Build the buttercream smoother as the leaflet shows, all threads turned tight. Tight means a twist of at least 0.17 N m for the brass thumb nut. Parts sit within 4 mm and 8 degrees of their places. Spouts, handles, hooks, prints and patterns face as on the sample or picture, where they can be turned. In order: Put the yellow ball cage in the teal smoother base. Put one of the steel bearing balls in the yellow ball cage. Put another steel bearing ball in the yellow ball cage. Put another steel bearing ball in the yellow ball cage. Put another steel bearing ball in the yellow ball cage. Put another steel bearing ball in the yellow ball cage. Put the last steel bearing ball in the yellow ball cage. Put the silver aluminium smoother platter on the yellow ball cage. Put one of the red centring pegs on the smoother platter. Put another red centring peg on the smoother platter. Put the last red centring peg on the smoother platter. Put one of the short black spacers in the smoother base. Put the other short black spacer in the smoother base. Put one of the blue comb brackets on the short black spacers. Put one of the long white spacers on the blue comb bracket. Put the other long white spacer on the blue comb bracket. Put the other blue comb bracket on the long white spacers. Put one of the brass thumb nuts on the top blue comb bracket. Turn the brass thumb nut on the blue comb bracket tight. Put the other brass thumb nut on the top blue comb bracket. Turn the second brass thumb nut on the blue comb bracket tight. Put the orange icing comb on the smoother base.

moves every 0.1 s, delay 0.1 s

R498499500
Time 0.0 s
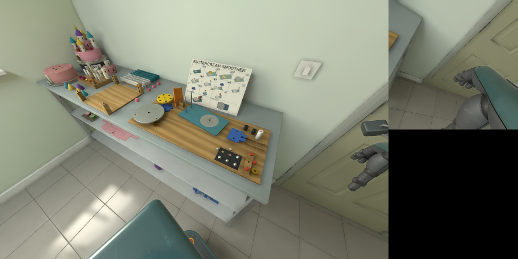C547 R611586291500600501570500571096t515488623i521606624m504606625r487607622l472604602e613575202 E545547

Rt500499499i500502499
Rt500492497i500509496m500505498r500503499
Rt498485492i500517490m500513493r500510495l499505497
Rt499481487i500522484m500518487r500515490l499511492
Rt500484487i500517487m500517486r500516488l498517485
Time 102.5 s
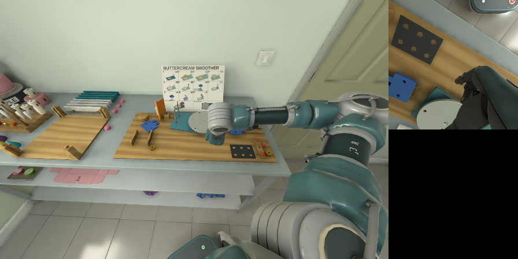C546 R529608351518544588492590457071t515488623i515603625m506544574r490540566l479539560e598552308 E471546

B511451456
B511452457
B510456460
B509461465
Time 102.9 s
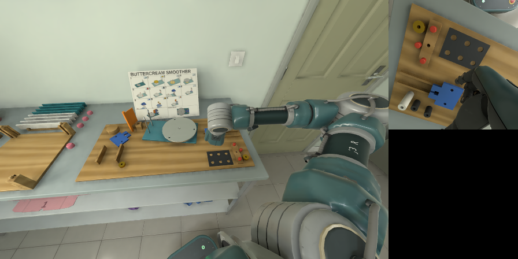C546 R529608351517544588492590457071t515488623i515603625m506544574r490540566l479539560e599552309 E471546

B508468471
B506476479
B504486487
hold
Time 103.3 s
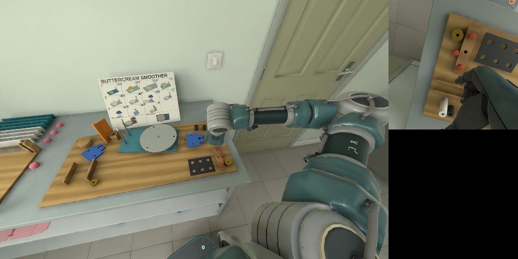C546 R528608350517544588492590457071t515488623i515603625m506544574r490540566l479539560e596552308 E471546

hold
hold
hold
hold
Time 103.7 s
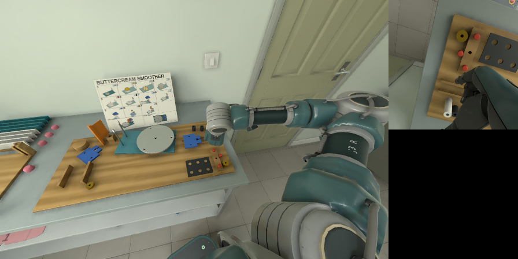C546 R528607350517544588493590457071t515488623i515603625m506544574r490540566l479539560e597552309 E471546

hold
hold
hold
hold
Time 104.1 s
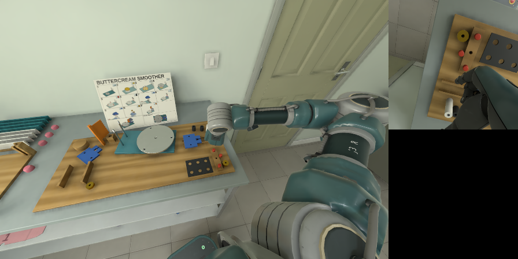C546 R529608351517544588492590457071t515488623i515603625m506544574r490540566l479539560e597552309 E471546

hold
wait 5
R500500498499501501500t500505501i500499500
R499501498497502501500t500511502i500493501
R499503497495503503500t500514501i500489501
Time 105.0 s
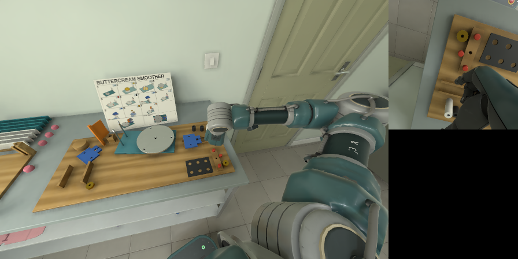C546 R529608351518545588491589456066t515491624i515600626m506544574r490540566l479539560e597552309 E471546

R498504497493503504500t500512497i500493499
R497506496490505505500t500510492i500496498
R497507495488506506500t500510485i500494490
R496509495486507508500t500510486i500489483
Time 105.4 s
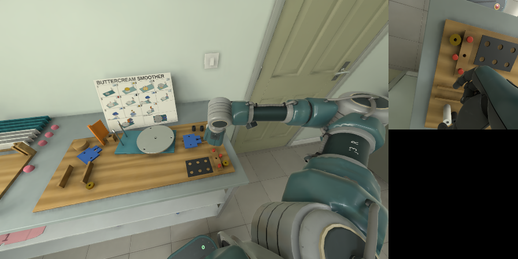C546 R528610349520556581484583447044t516508619i516589625m506544574r490540566l479539560e597552309 E471546

R497509495485508508500t501511490i501490484
R497509495484509508500t501512495i501491491
R497509495484508508500t501508498i501490498
R497510495485508509500t500503500i500495500
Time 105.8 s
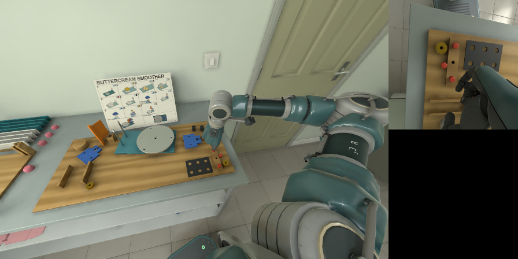C546 R527615347521573565469568433022t517522606i516574608m506544574r490540566l479539560e597553309 E471546

R497510495485508508500i501495500
R497510495485508508500t500499500
R497510496485508508500t500501500
R498511496485508508500t500500499i500498499
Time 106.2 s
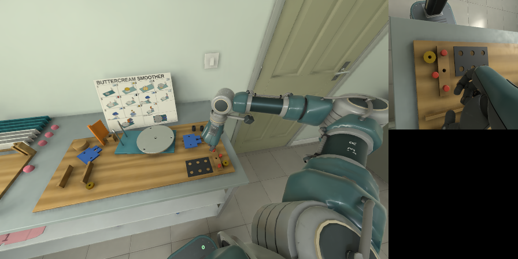C546 R526620345518587545454548425017t517524607i517568608m506544574r490540566l479539560e597553309 E471546

R499511495484508508500t501507498i501492497m500500498r500500498l500500498
R498511495484508508500t501501500i500499500m501500500r500501500l500500499
R498511496485508508500t501505499i501496499m500500499r500500499l501500499
R498510496486508508500t500499501i499504502m500500501r500500501l501500501
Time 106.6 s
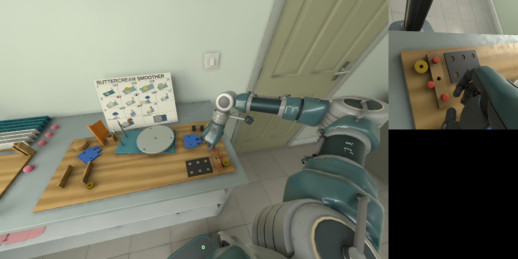C546 R525625343512597523441525423012t517527606i518564607m506544573r490540565l478539559e596555309 E471546

R498510496486508507500i499503501
R499508496488506506500l500500501
R499507496491504505500
R499505497494503503500
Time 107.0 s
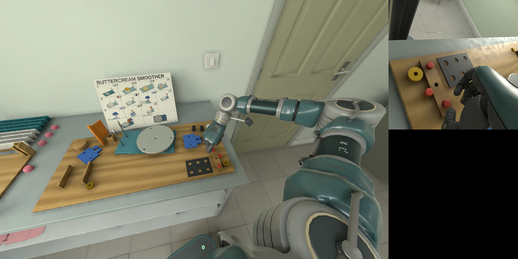C546 R524629341504600504432506426013t517527606i517567608m506544574r490540566l479539560e596557310 E471546

R499503498496502502500
R499501498498501501500
hold
hold
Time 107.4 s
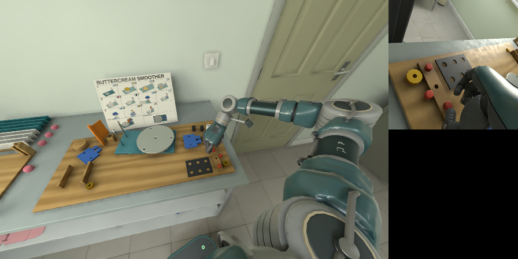C546 R524630340501600499430500428014t517527606i517567608m506544574r490540566l479539560e595557310 E471546

hold
hold
hold
R499499498
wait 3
R500504499e499498502
R500509499e498499503
R500512500e496501505
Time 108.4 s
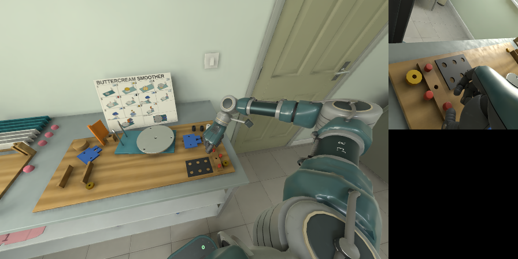C546 R524631340501600499430500428014t517527606i517567608m506544574r490540566l479539560e595557310 E471546

R500512500e497502503
R500507499
hold
hold
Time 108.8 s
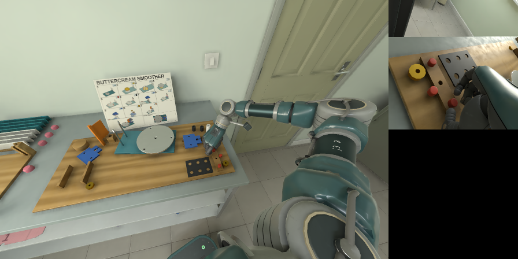C546 R524635340501600499430500428014t517527606i517567608m506544574r490540566l479539560e594557311 E471546

hold
hold
Rt500505500i500495500
hold
Ri500495500
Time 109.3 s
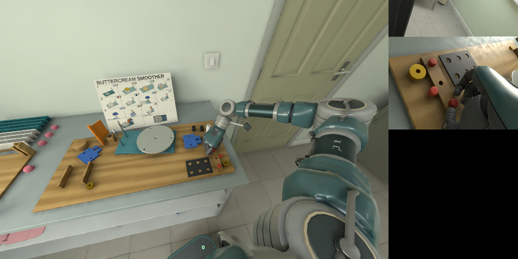C546 R524635340501600499430500428010t517529607i517565608m506544574r490540566l479539560e594557311 E471546

Ri501495500
Rt500501500i501495500
Ri501495500
Rt500497500
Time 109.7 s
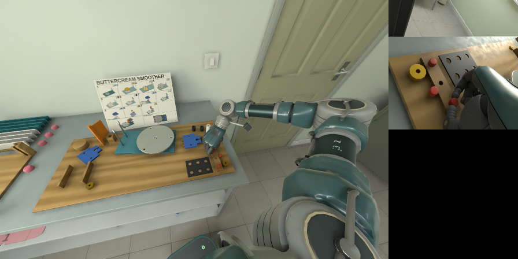C546 R524635340501600499430500428005t517532607i519559608m506544574r490540566l479539560e594557311 E471546

Rt500502498i500498498r500500499l500500499
Rt501506497i501496497m500500497r500500497l500500498
Rt501509496i501494496l501500497
R499496499t501507497m500500497r500500497
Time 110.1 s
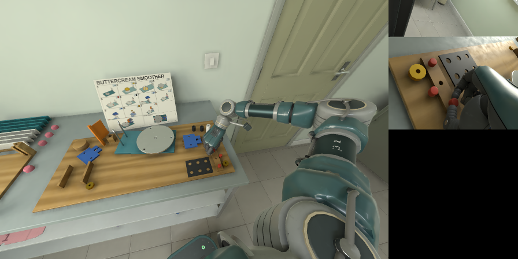C546 R524635340501600499430500428003t518533606i519558608m506544572r490540564l479539558e594557311 E471546

R499489499t501507497i501492496m500500497r500500497l501501497
R492481501500502500500t500504498i501494497m500500497r500500497
R480477506500504500500t500502499i501496498m500500497r500500497l500500498
R464478512500507500500m500500497r500500497l500500498
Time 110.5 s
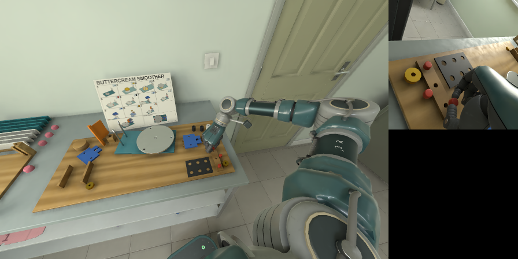C546 R522630341501600499429500429003t518533606i518558608m506544568r490540561l479540555e594557311 E471546

R453485518500509500500m500500497r500501498l500501498
R447491520500511500500m500501498e466494526
R445494520500511500500
R445494520501511500500t500503498i501495497r499501499
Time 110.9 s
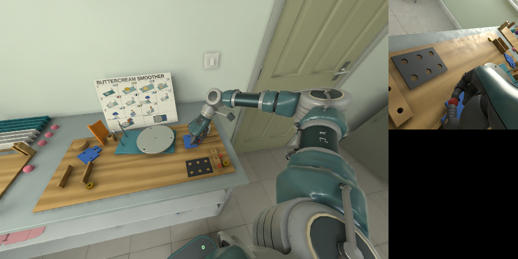C546 R503625348501600499421500439003t518533606i519558608m506544565r490541558l479541553e585555319 E471546

R445494519501511500500t500504498i501494497m500500499l500501499
R445494520501512500500t500505498i501493497m500500498r500501498e458497520
R445494520501512501500i501492496l500501499e456495518
R445494521501511501500t500506497r500501499
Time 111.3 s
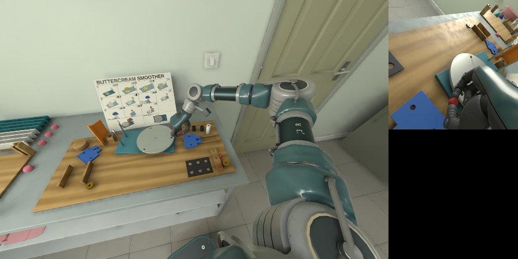C546 R479623358501600499411501454003t518533606i519558608m506545563r490542557l478542552e564553330 E471546

R446494520501511500500i501491495l500500499
R445493520501511500500
R445494520501512500500r500501499
R447497520501511501500e449503505
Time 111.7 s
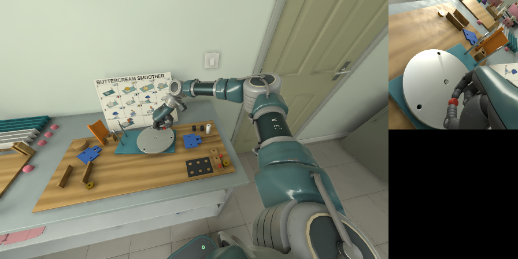C546 R460620365502600499406501466003t517533606i518558608m506545563r490542556l478542551e550552334 E471546

R451502518501510501500e450505502
R462507514501508500500
R477512507500505500500
R491511503
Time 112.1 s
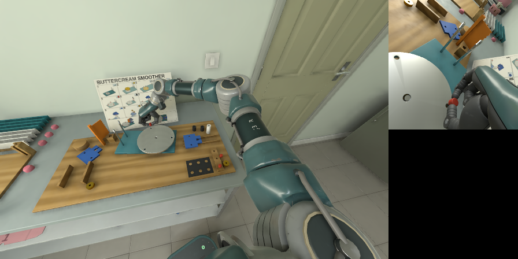C546 R442622372501600499402501479003t517533606i518558608m506545563r490543556l478542551e531554335 E471546

Rt500504498i501494497
Rt500502499i501496498
R501499498501500500500m500500501r500500501l501500501
hold
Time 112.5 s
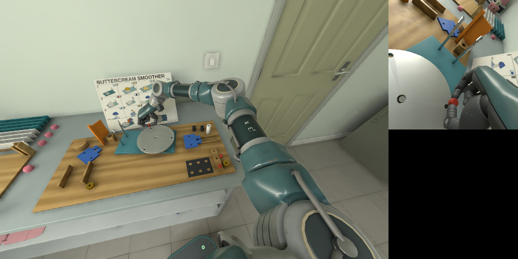C546 R441624373501600499402501479003t517533606i518558608m506545563r490543556l478542551e527556335 E471546

Rr500499502
R499500498
R499502498i501495497
R500504498499500500500
R501505499t500503498r500500499
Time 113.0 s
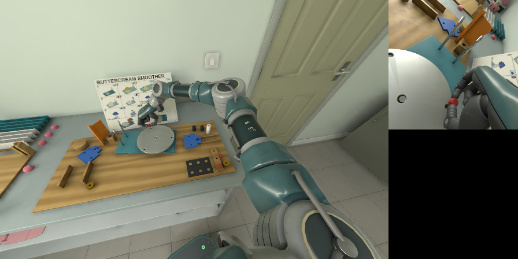C546 R441624373501600499402501479003t517533606i519558608m506545564r490542558l479542552e528556335 E471546

R501505499499500501500
R500506498
R500506498m500500499r499501499
R500506498
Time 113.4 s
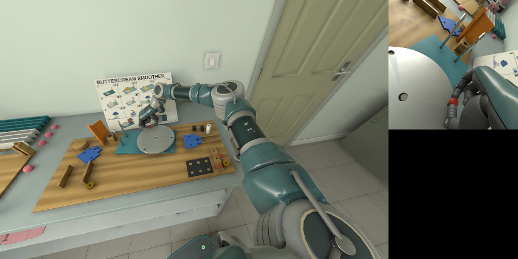C546 R441627373500600498402500479003t517533606i519558608m506545564r490542557l479542552e527559335 E471546

R500505499
hold
hold
R500499498i501493497l500500499
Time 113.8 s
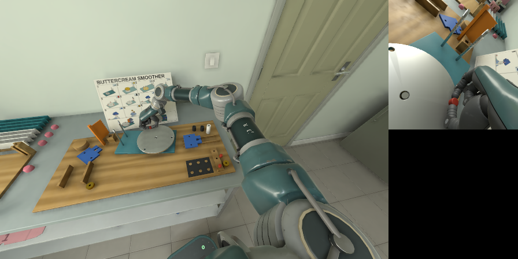C546 R441629373500600498402499479003t517533606i519558608m506545563r489543557l479542552e527560335 E471546

Rt501504498
hold
Ri501493496
R499500498
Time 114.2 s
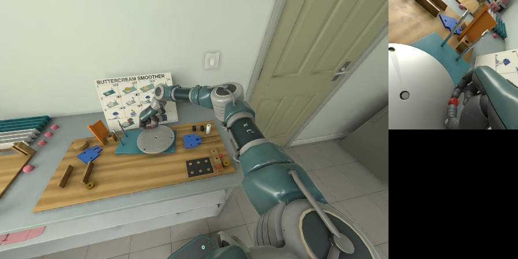C546 R441629373500600498402500479003t518533606i519558608m506545563r489543556l478542551e527560335 E471546

hold
Rt500503499i501495498
Rt500501500i500499500
Rt500499500i500501500
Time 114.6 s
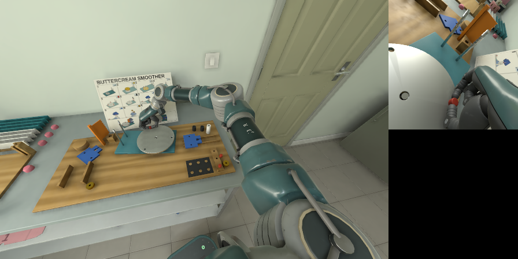C546 R441629373500600498402500479003t518533606i518558608m506545563r489543556l478542551e527560335 E471546

Rt500498500i500502500
Rt500497501i500502500
Rt500497501i500503500
Rt500494500i499508500m500499502r500499502l500499501
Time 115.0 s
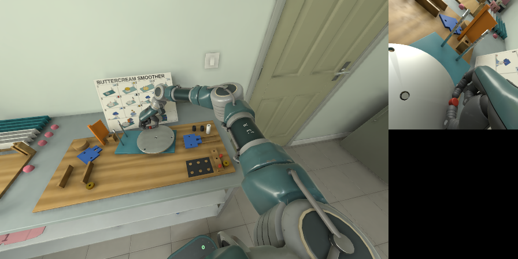C546 R441629373500600498402500479006t518531607i518560608m506545563r489543556l478542551e527560335 E471546

Rt500494500i499508500m500499506r500498503l500499504
Rt499495500i499505500r501497504l500499503
Rt499499500m500500506r500499506l501499505
R500498498m500500505
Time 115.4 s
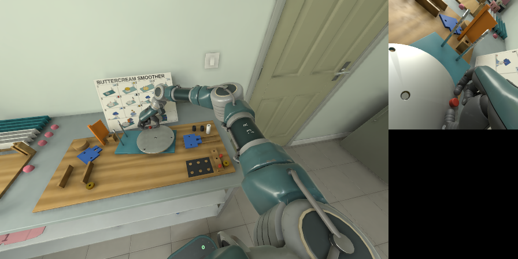C546 R441629373500600498402500479016t518525607i517568608m506543568r490541559l478540554e527560335 E471546

R501492498m500500505r500500505l501499505
R505486496t500504499i500496499m500500502r500500502l501499502
R517483491t500502500i500499500m500500501r500500502l500500502
R531485484
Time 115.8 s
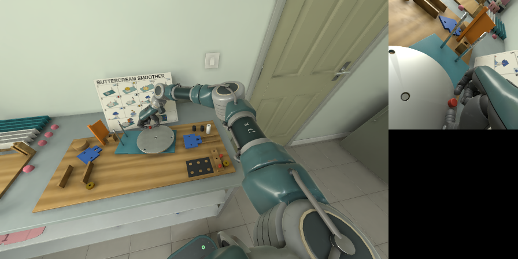C546 R442626373500600498402500479015t517526607i517567608m506543574r490540565l479539559e529558335 E471546

R544491479500499500500e551487498
R550497476e553489495
R552501475500499499500
R551501475500499499500
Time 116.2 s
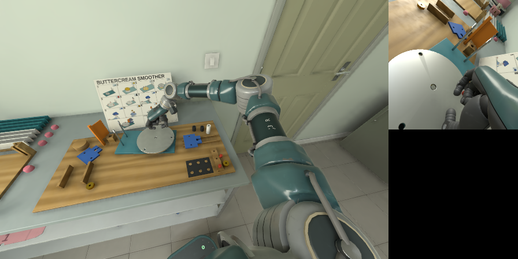C546 R457623366500600498402499478013t517527607i517567608m506543574r490540566l478539560e548553334 E471546

R551501475500498500500
R551501476e551501481
R552502476e547500479
R551501476500499499500
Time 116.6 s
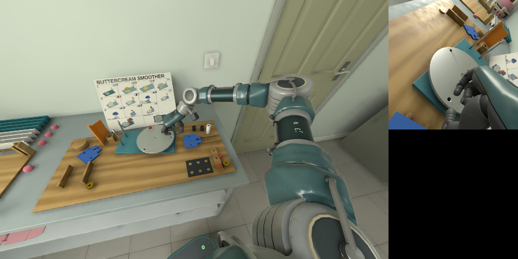C546 R478623356500600499403500477013t517527607i517567608m506543574r490540566l478539560e569552328 E471546

R552502475500498499500
R552501475
R552502475
R551501476500499499500
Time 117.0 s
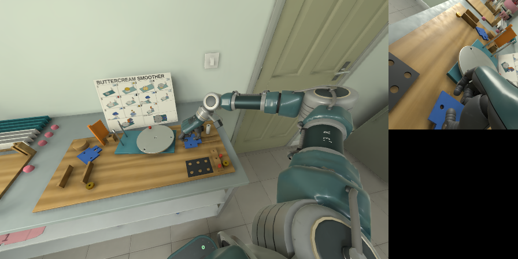C546 R499624347500600499403500475013t517527607i517567608m506543574r490540566l478539560e588553316 E471546

R551502476500498499500
R550502477
R547507478
R540511481500499499500
